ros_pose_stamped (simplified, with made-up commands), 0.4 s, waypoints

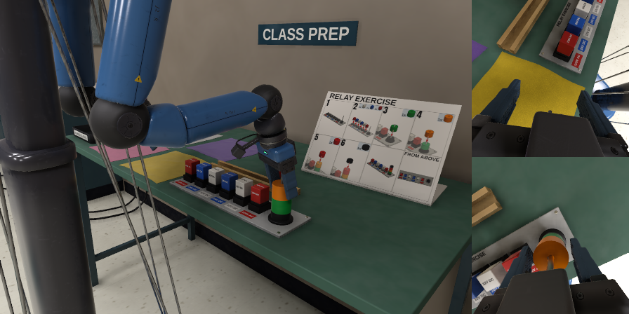R 340 -265 94, 25 -8 -97, -32 -95 0, 63. L 333 243 107, 17 -65 -74, -97 -26 0, 94. Base. Camera -299 -753 436, 66 68 -31, 72 -70 1
right_pose: {position: {x: 0.3401, y: -0.2648, z: 0.0942}, orientation: {x: 0.978, y: -0.161, z: 0.130, w: 0.021}}
right_gripper: {position: 0.0631}
left_pose: {position: {x: 0.3328, y: 0.2433, z: 0.1069}, orientation: {x: 0.740, y: -0.569, z: 0.285, w: 0.218}}
left_gripper: {position: 0.0940}
base: {forward: 0.0000, left: 0.0000, turn_left: 0.000}

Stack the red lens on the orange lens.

right_pose: {position: {x: 0.3466, y: -0.2609, z: 0.1759}, orientation: {x: 0.978, y: -0.158, z: 0.131, w: 0.020}}
left_pose: {position: {x: 0.3328, y: 0.2433, z: 0.1068}, orientation: {x: 0.740, y: -0.569, z: 0.285, w: 0.218}}
base: {forward: 0.0001, left: -0.0001, turn_left: 0.000}
